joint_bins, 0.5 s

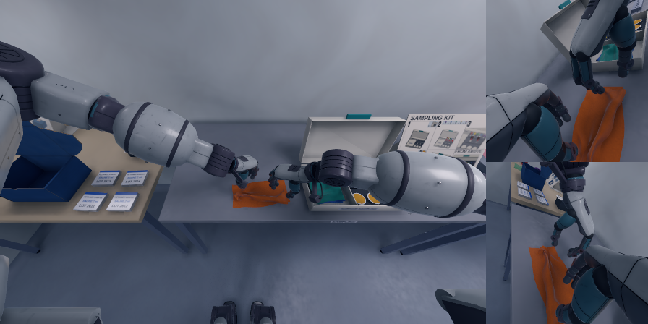R joints 73 68 -88 133 49 -46 27, 469 -157 97, 0 0 -100, 67 74 0, 44, tips 21 26 153, 30 90 155, 6 91 155. L joints 109 33 -128 125 30 -45 83, 525 -16 84, 0 0 -100, -78 63 0, 44, tips 21 -26 153, 30 -90 155, 6 -91 154. Torso joints 546. Base. Head 0 50. Camera 134 0 671, 64 0 -77, 0 -100 0

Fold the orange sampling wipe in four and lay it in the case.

147 117 112 113 186 142 43 94 128 128 128 128 128 128 128 128 128 148 113 106 107 153 196 71 95 128 128 128 128 128 128 128 128 128 128 128 128 128 128 128
